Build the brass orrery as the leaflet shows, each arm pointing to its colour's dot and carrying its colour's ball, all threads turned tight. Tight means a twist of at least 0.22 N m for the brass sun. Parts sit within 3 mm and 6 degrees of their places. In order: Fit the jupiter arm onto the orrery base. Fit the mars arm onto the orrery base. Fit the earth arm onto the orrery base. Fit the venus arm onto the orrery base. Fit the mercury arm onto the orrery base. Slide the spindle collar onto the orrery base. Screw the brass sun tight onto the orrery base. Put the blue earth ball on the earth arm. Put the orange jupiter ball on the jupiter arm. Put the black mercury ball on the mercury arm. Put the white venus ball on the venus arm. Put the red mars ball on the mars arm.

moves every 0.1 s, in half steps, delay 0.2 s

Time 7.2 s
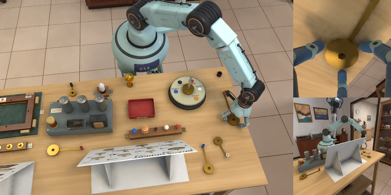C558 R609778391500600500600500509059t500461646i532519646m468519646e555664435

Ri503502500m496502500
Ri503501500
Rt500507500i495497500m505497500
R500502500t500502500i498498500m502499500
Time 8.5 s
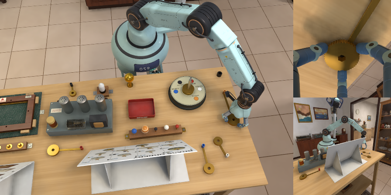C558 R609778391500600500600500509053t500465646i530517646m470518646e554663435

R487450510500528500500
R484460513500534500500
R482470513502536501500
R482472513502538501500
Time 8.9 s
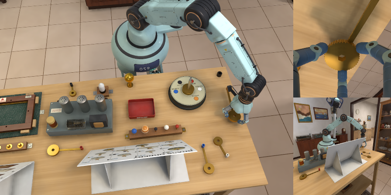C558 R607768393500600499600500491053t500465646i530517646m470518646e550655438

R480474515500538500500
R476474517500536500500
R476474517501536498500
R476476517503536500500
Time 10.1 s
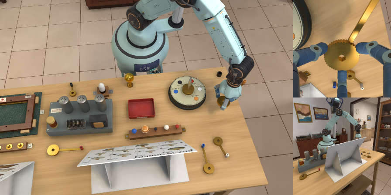C558 R591754404500600500559500419053t500465646i530517646m470517646e538637448

R473482517500536500500
R472482519503538500500
R473482522503536500500
R473484522500536500500
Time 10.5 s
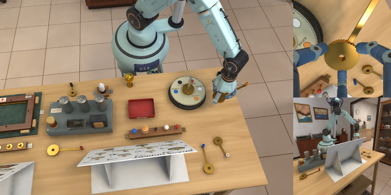C558 R586751407500600499537500407053t500465646i530517646m470517646e534633450

R474484520500536500500
R475484518500536500500
R475484518500536500500
R472484519502536501500
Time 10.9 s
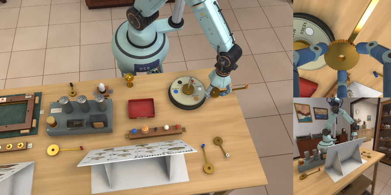C558 R579747412500600500506500400053t500465646i530517646m470517646e528628455

R471484520502538501500
R474484520500536500500
R474484520500536500500
R472484519500538500500m518486492
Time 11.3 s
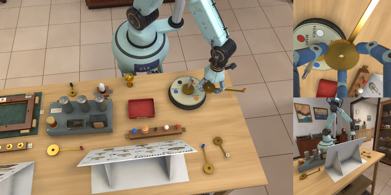C558 R573744417500600500478500402053t500465646i530517646m470517646e522624460

R472484519500538500500
R473484522500536500500
R473486522500536500500
R472486519500536500500
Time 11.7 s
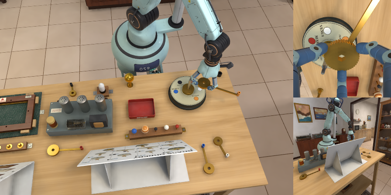C558 R568741420500600500454500411053t500465646i529517646m469517646e518621463

R472486519502536501500
R471488520502536501500
R467490525500532500500
R467492525500526500500
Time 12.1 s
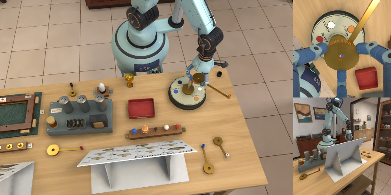C558 R561738425500600501429500430053t500465646i529517646m469517646e512618469

R476502517500516500500
R489512507
R499510502
R500502500499500502500
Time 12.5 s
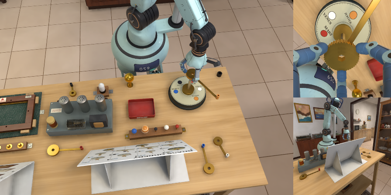C558 R555738429500600500419501442053t500465646i529517646m469517646e508616473

Rm519488492
hold
R500500500
R498504499498502499500
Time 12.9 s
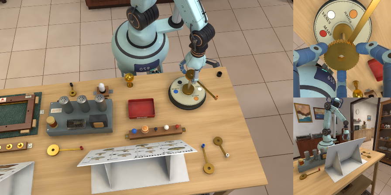C558 R555739430500600500418500442053t500465646i529517646m469517646e509617472

R495510496497502498500
R497518498
R498524499
R500530500
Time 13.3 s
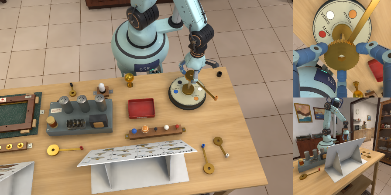C558 R555741429500600499418500443053t500465646i529517646m469517646e509617471

R500536500
R500542500
R500548500
R498550499
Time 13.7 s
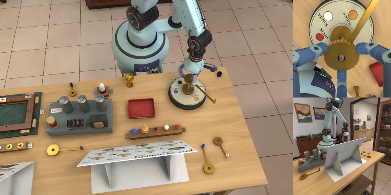C558 R555749429501600499418500443053t500465646i530517646m470517646e514619466

R497548500
R499542502498500499500
R500536500
R498524499
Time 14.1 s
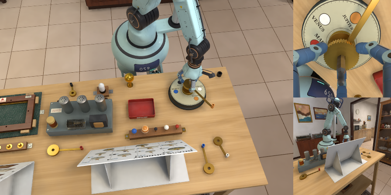C558 R555760429501600499418500443053t500465646i529516646m470517646e520624459

R498512499
R500504500
hold
hold
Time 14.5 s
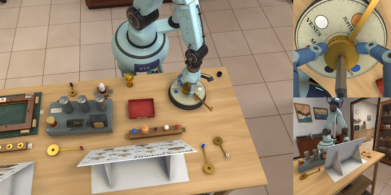C558 R555765429501600499418500443053t500465646i529517646m470517646e523625456

Rt500512497i486491495m515491495
Rt500504499i495497499m505497499
Rt500499500i501501500m499500500
R498496499t500497500i502502500m497501500
R500484500t500495500i504503500m496502500
R499468502t500494500i506504500m494504500
R496442499m496503500
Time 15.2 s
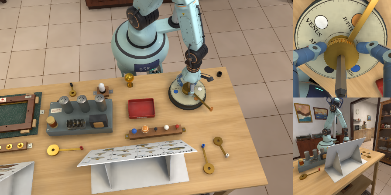C558 R555764429501600499418500443058t500461646i531518646m467518646e522625457

R491418495t500498500
R482404491502498501500m499501501
R468404485
R447414476
